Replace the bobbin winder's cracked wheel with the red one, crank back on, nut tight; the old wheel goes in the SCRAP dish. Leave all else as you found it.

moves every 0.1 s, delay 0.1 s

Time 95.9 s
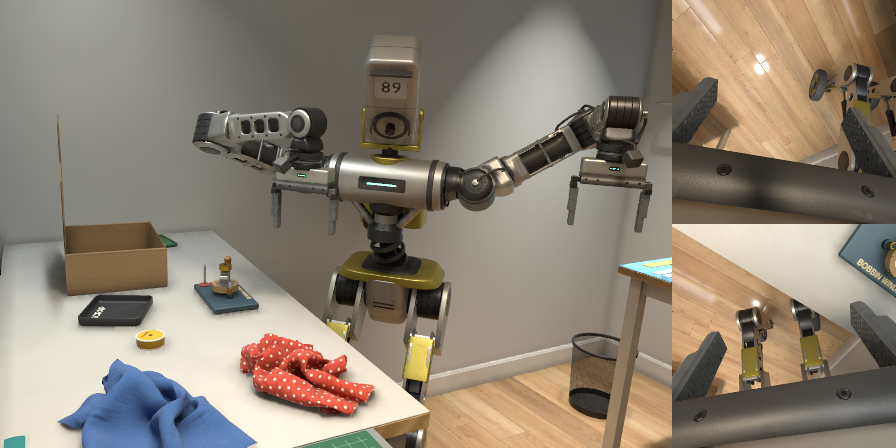C513 R484571541500600500405500531110e428527586 L630558524500600500405500530110e647514593

L499500499 B524498443
L499500499 B527498435
R499500501 B529498429
B531498425
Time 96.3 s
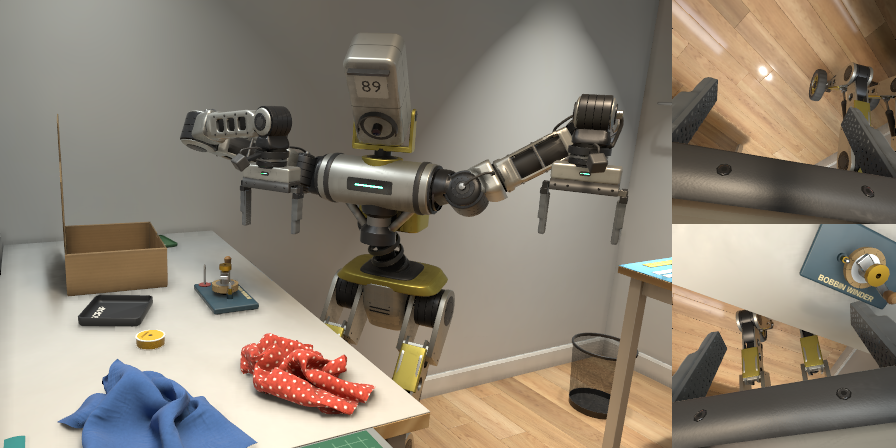C513 R463571542500600500412500548110e419527595 L604558497500600500412500548110e636514566

L499500500 B532498422
B533498421
B532498422
B531498425
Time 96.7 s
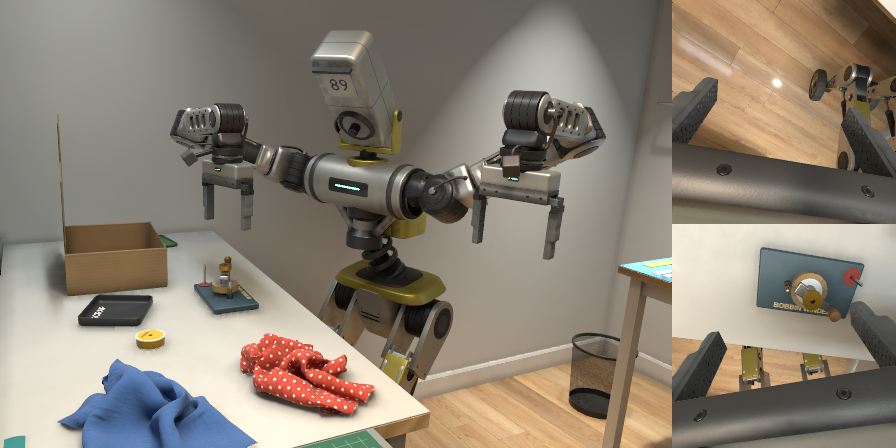C513 R440571549500600500426500567110e409527610 L566558472500600500426500567110e614514532

B529498429
B526498436
B523498444
B519499453
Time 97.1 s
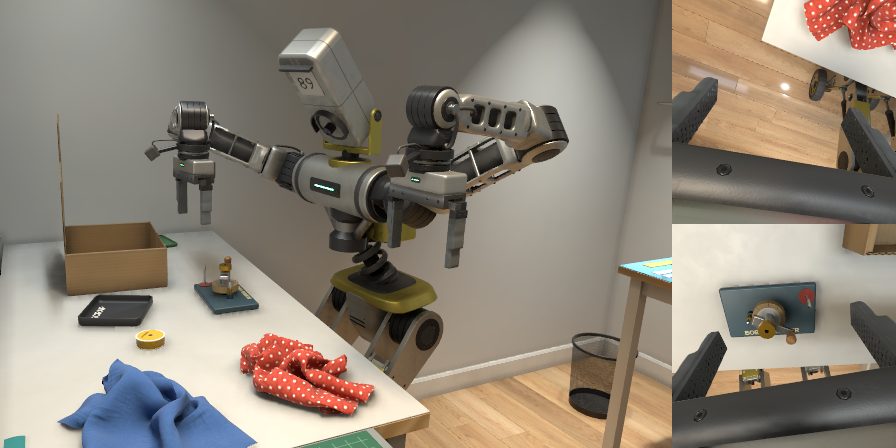C513 R423571557500600500440500580110e403527626 L532558459500600500439500580110e586514506

L501500500 B515500463
L502500500 B510500475
R501500499 B505500487
L502499500
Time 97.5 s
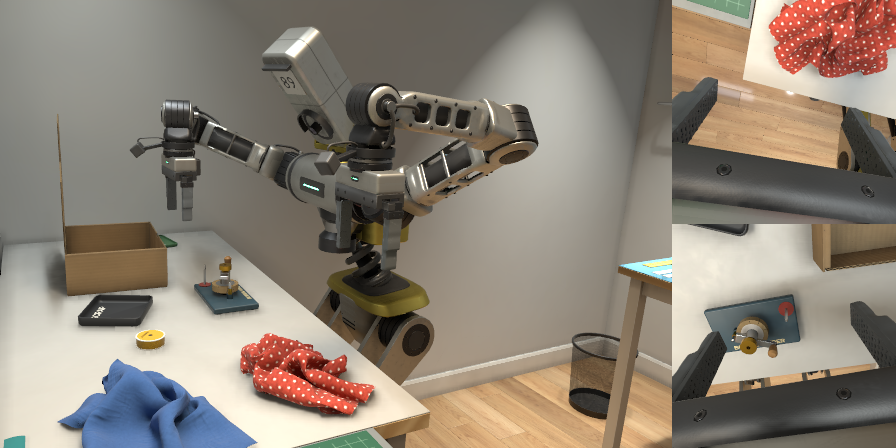C513 R413571565500600500450500586110e401527635 L510558454500600500449500586110e570514495

hold
L501500500
R500500500
hold
hold
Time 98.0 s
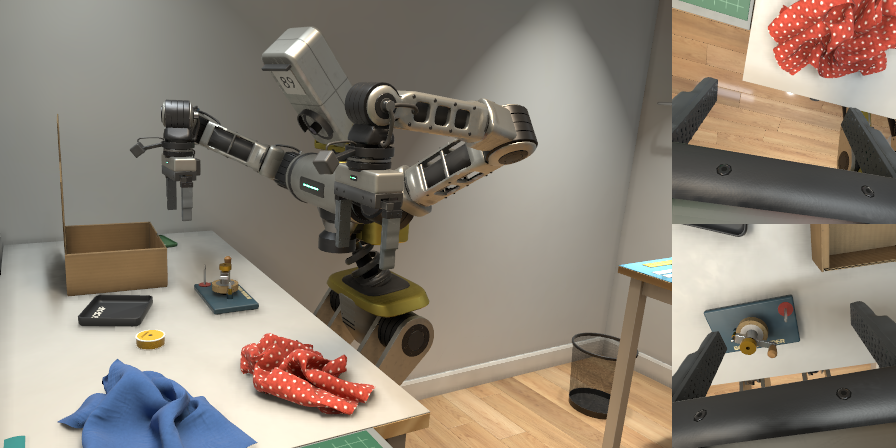C513 R413571565500600500450500586110e401527635 L510558454500600500450500586110e569514494

R503502499500509500495
R507504498500520500486
R511507497500532500500
R514509497500541500491
